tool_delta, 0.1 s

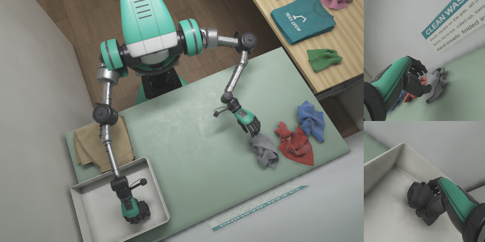R -244 1170 -119, 5 98 -17, 29 -18 -94, 56, tips 15 12 125, 21 82 125, 4 82 125, -13 83 122, -28 85 109. L 333 1111 267, 45 71 -55, -46 71 54, 36, tips 15 -22 124, 21 -72 125, 4 -72 125, -13 -73 122, -28 -74 109. Base. Camera 1206, -2 96 29, 100 2 0

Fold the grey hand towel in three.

R499502500501500500506t500495500i500505500m500505500r500505500l500503500 L500500500500500500501t499499500i500500500m500500500r500500500l500501500 B500500500
